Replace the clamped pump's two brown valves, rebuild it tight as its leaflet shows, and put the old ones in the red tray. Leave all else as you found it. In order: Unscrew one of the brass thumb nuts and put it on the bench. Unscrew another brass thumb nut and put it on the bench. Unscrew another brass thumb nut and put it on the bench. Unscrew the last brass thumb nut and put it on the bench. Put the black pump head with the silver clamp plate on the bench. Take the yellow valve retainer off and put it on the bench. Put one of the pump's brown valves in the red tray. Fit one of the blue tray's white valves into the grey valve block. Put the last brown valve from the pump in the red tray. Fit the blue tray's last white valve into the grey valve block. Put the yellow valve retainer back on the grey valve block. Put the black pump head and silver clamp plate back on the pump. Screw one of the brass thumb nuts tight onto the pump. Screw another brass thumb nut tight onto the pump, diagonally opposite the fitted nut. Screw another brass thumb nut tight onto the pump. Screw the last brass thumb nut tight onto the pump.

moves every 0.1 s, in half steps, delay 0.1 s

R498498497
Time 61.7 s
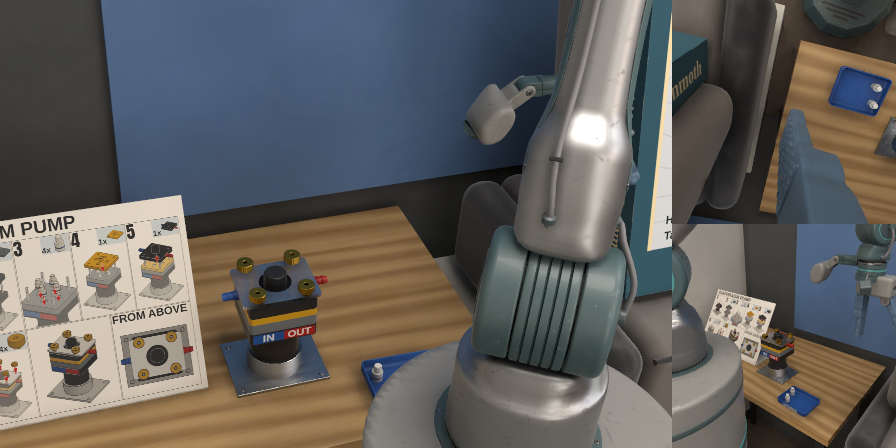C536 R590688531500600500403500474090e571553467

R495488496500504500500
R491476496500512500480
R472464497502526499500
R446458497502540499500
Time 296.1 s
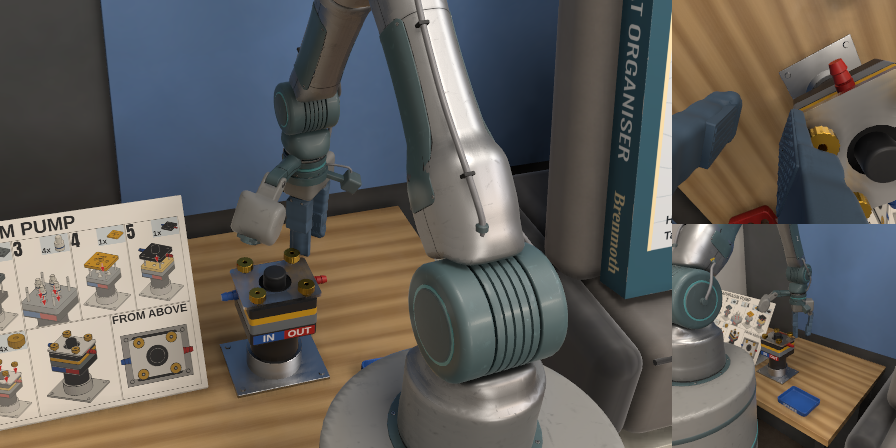C536 R499728546500600501456501410033e519583496

R508498461
R500498467
R488498467
R477498475
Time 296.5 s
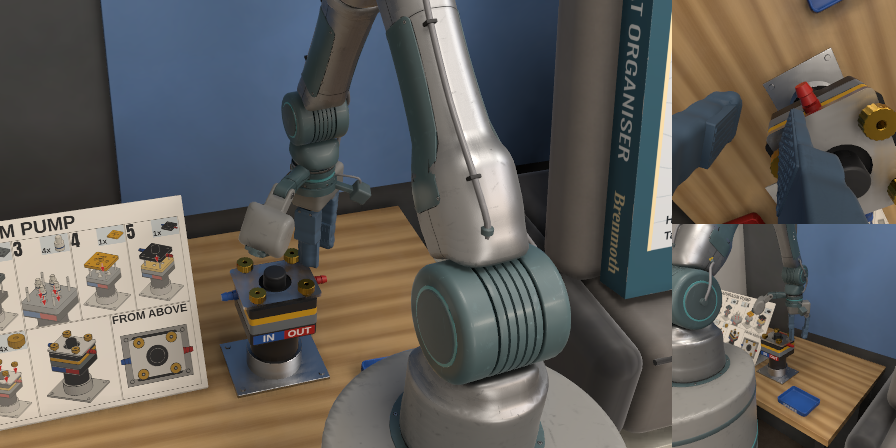C536 R501728538500600500456501410033e520581494

R469498492
R464498507
R463498517
R465498520
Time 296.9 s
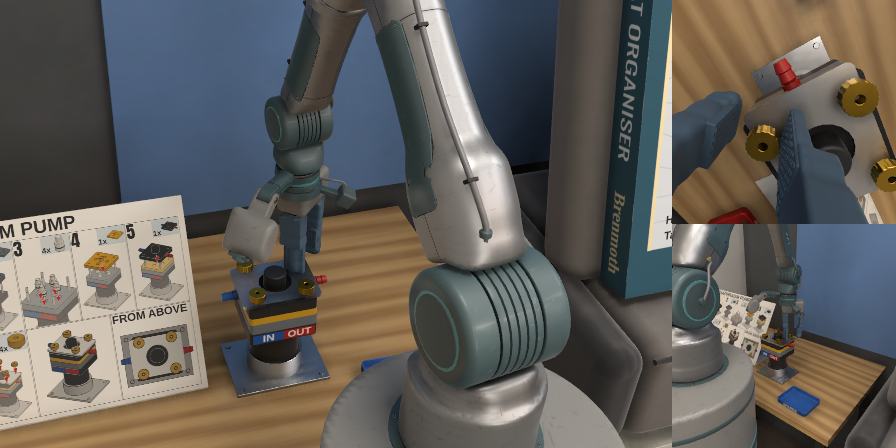C536 R495728536501600500457500410033e517581493

R472498520
R478498521
R487498527
R498498534
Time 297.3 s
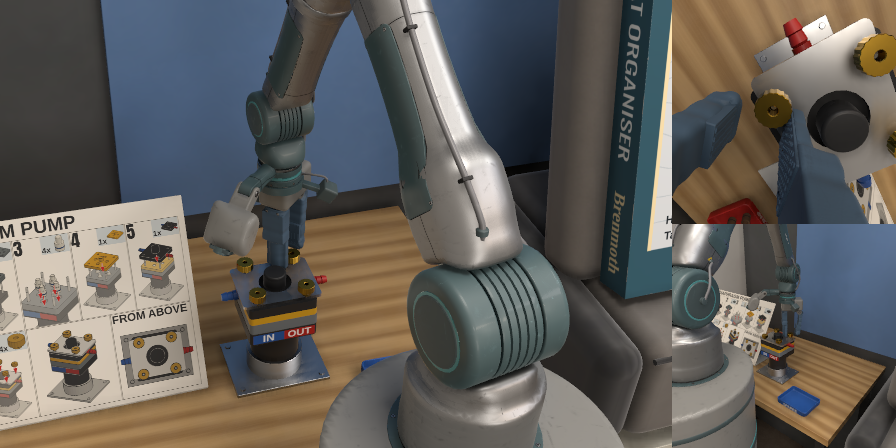C536 R489729540501600499456500410033e514583494

R516498532
R527498520
R534496509
R539496499
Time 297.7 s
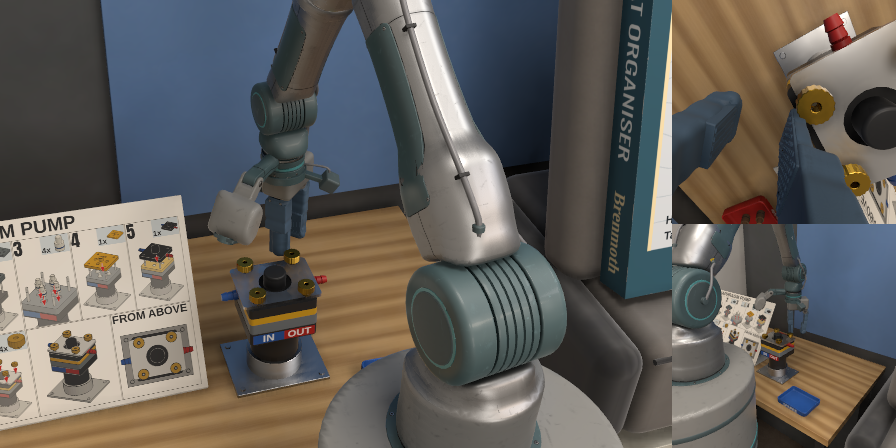C536 R491729546500600500456500410033e515585496

R538498492
R532498487
R529498474
R524498463
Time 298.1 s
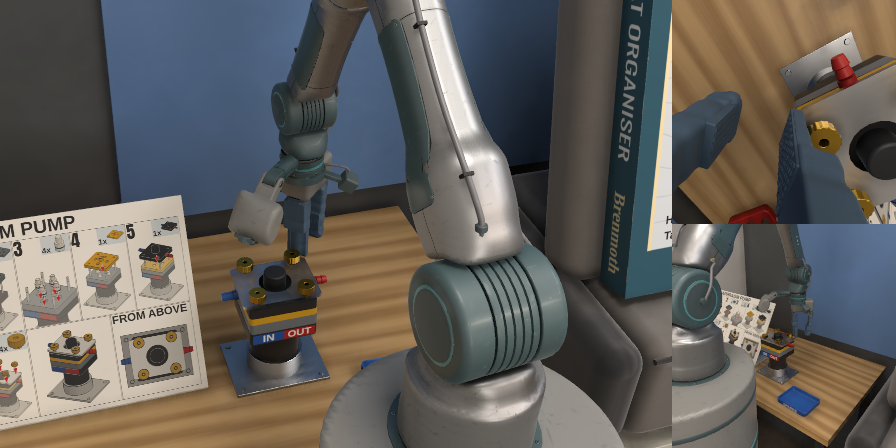C536 R498729546500600501456501410033e519583497

R515498460
R506498465
R496500464
R482500469
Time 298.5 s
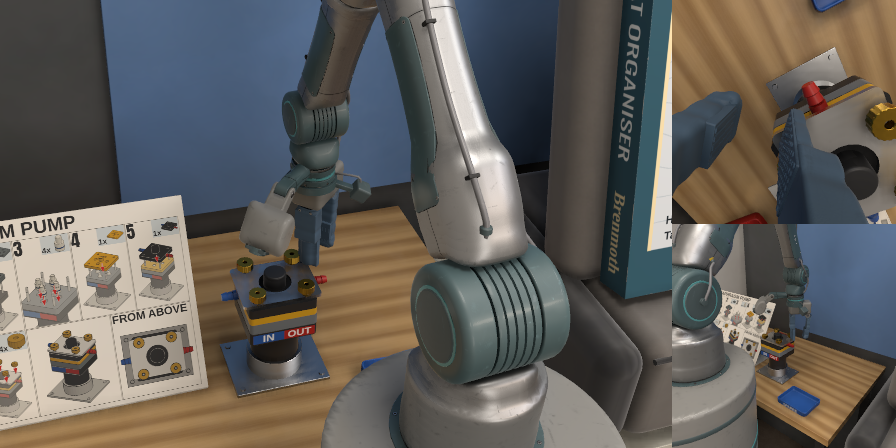C536 R501729540500600501456501410033e520581494

R472498482
R467498497
R464498511
R466498517501500502497
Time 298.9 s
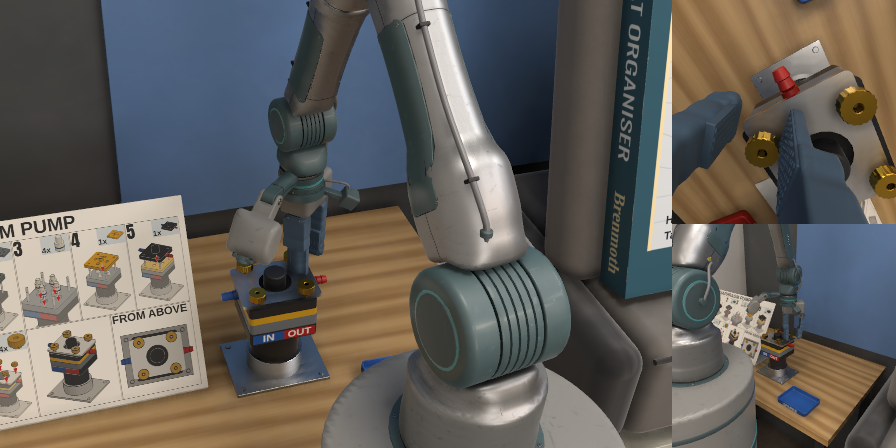C536 R496729536501600500457500410033e517581493

R482498509
R497498499
R502498496
R502498496501500502482
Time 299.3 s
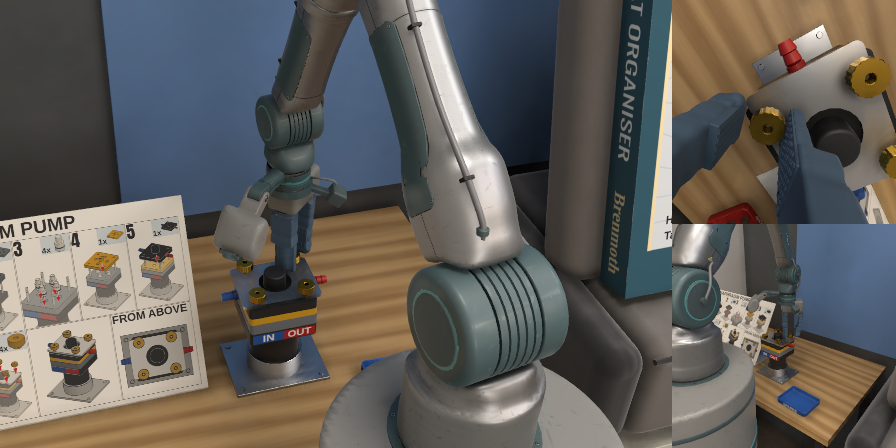C536 R493729537500600500456500410030e515582493

hold
R502498499500500500500
hold
hold
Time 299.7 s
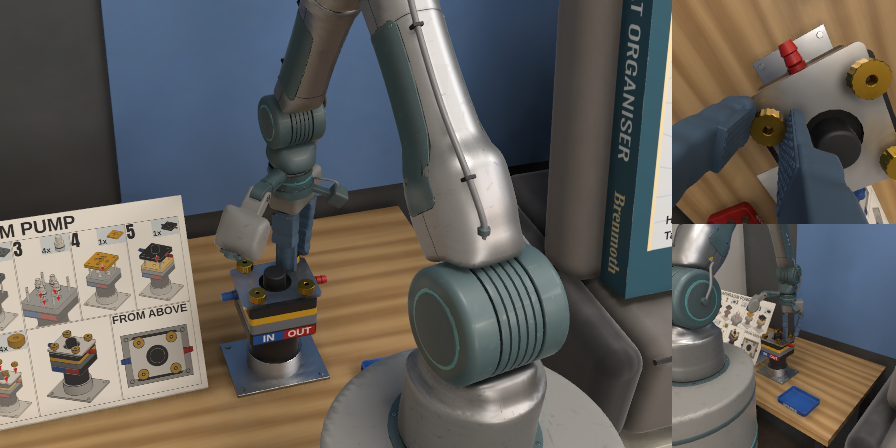C536 R493729537500600500457500410023e516582493

R500498500502530499500
R497498502502564499500
R496498505502586499500
R496496505500598500500
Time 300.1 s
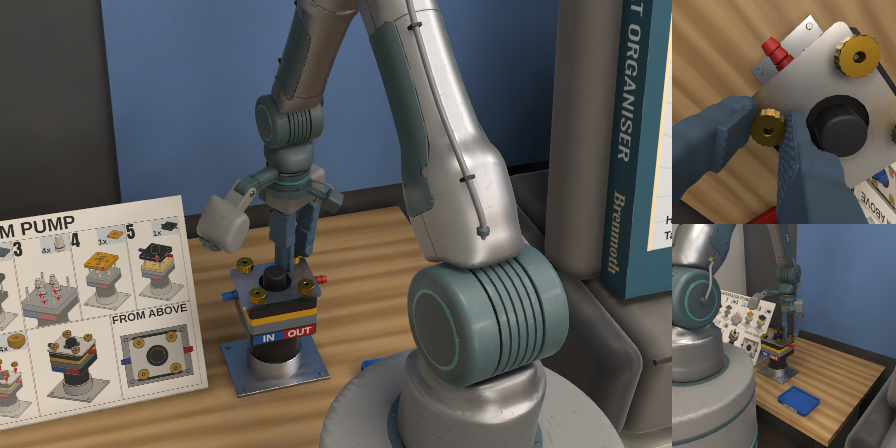C536 R492729538500600500431500428022e515582493

R497496507501604502500
R498496508503604501500
R501496509502604499500
R503496508502606499500
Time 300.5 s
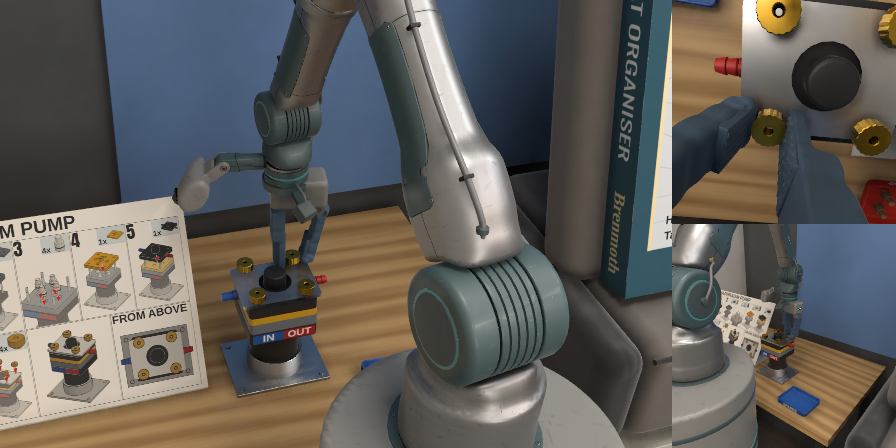C536 R492729540500600499400500496022e515583494

R504496507502606499500
R501498497500492500500
hold
hold
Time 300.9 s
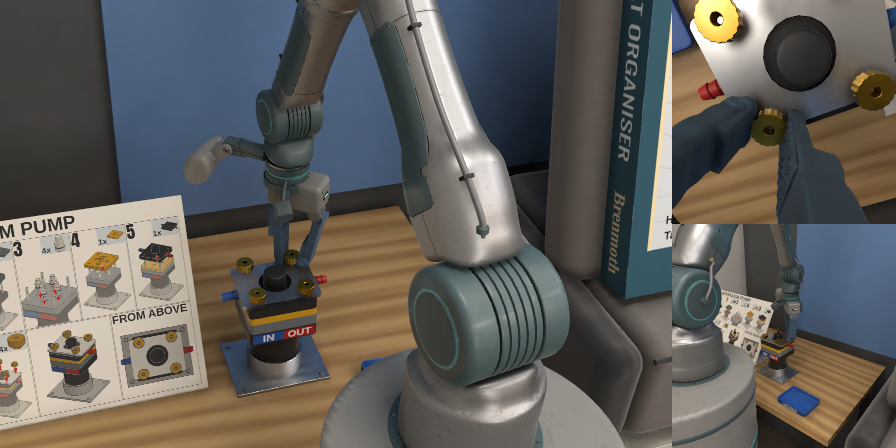C536 R492729541499600500403500523022e515583495

hold
hold
R502498499499520498500
R503498501499546498500
R504498502502566499500
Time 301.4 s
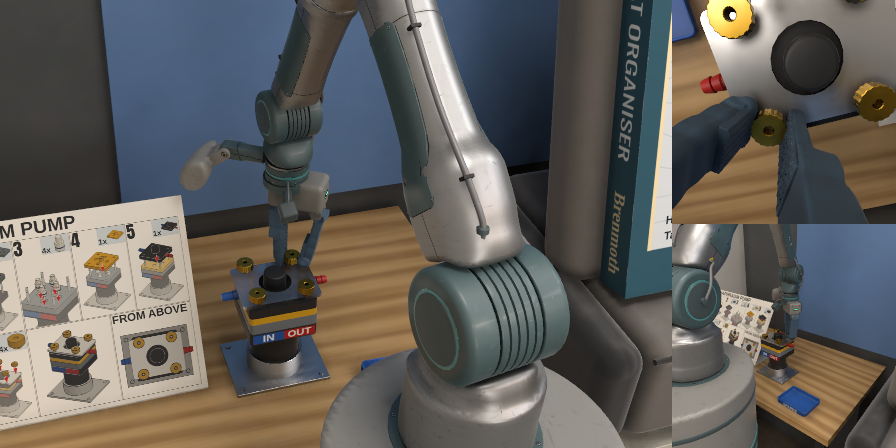C536 R492729541500600499403500526022e515583495

R505498504502574499500
R505498504502572499500
R506498501499562498510
R504498500499536498508
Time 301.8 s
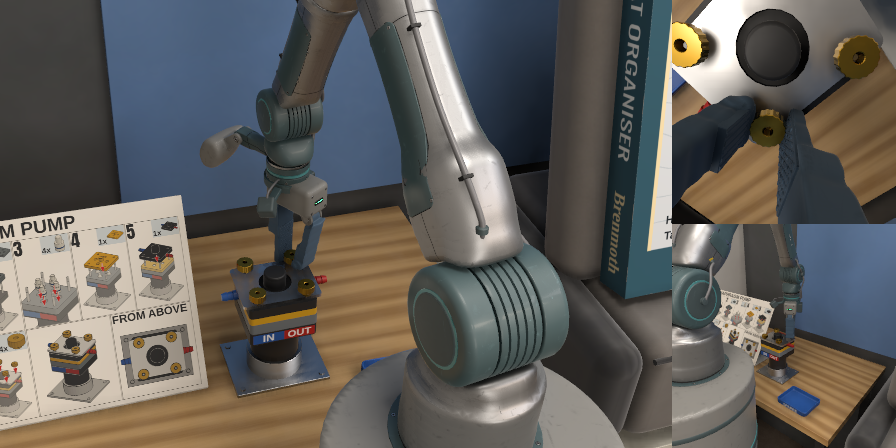C536 R492729542500600500426500568023e515583495

R504498500500514500500
hold
R503496498
R501496497
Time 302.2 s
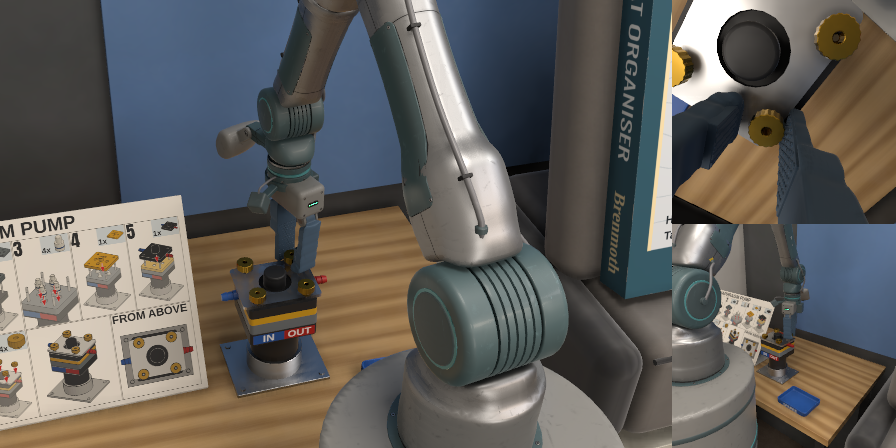C536 R492729542500600499438500579031e516584496

R500492500
R500482500
R502470499
R502458499
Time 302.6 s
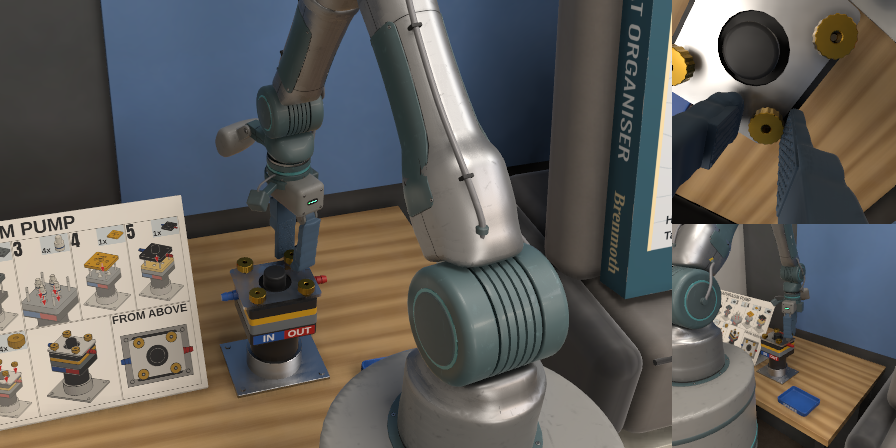C536 R492728543500600499438501579031e516583495

R502444499
R502422499
R502402496
R505390490
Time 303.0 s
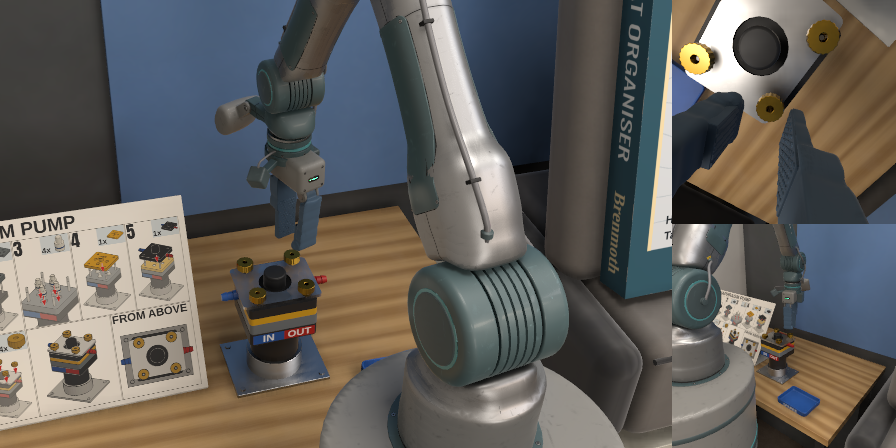C536 R492716543500600499438500579031e519577488

R511390481500500500529
R520414461
R530442443499500498500
R538474426
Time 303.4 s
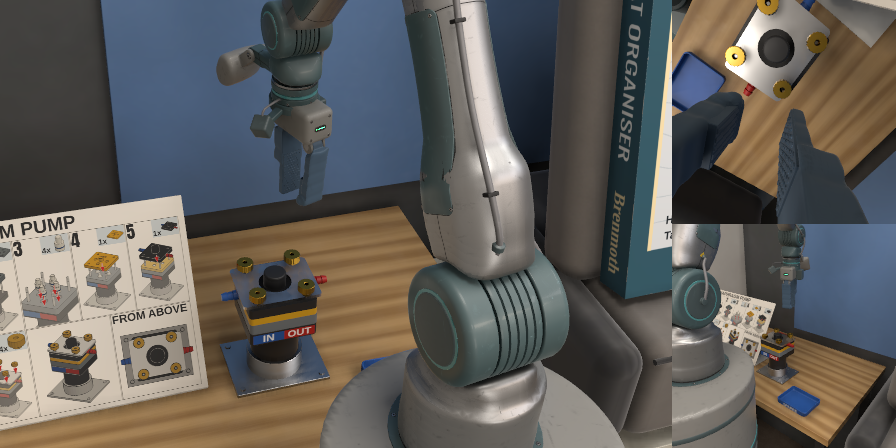C536 R494694539499600500438500579032e526566473

R540498422
R531514440
R518520465
R507514486
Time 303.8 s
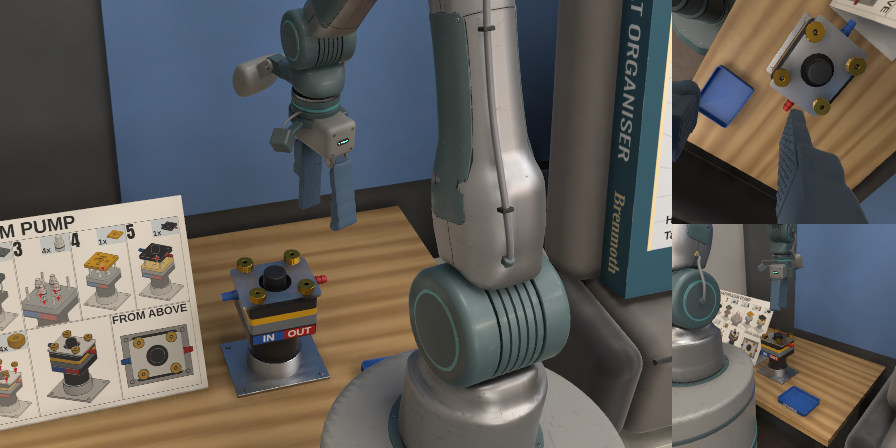C536 R501692524500600500438500579060e532561462

hold
hold
hold
hold
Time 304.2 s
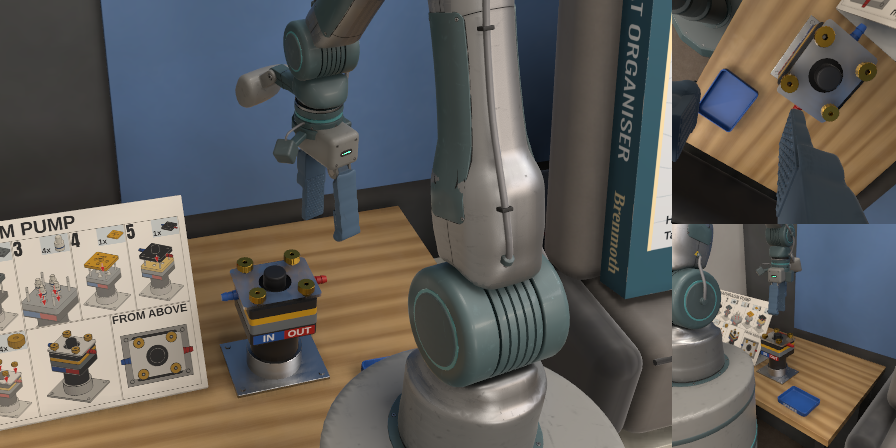C536 R502695523500600499438501579060e532561463

hold
hold
hold
hold
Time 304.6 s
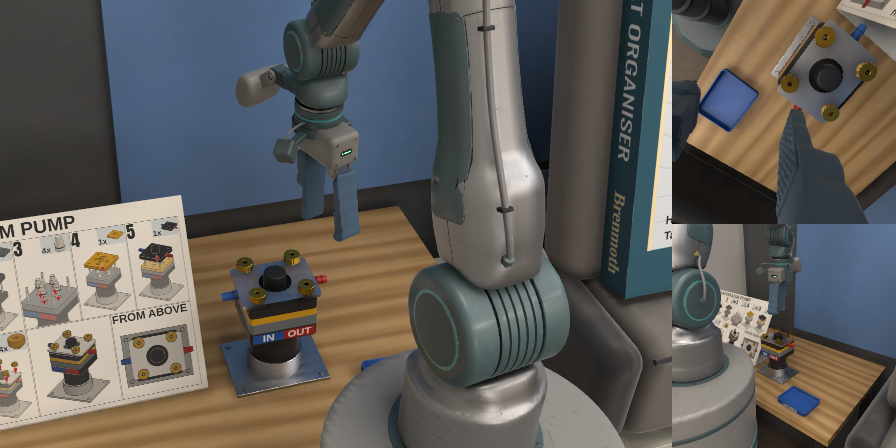C536 R502694523500600499438501579060e532561463

hold
hold
hold
hold
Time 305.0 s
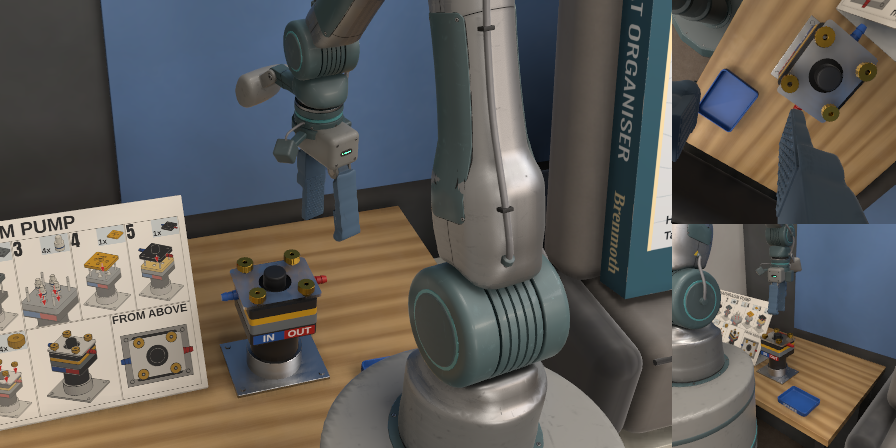C536 R502694523500600499438501579060e532561463

done
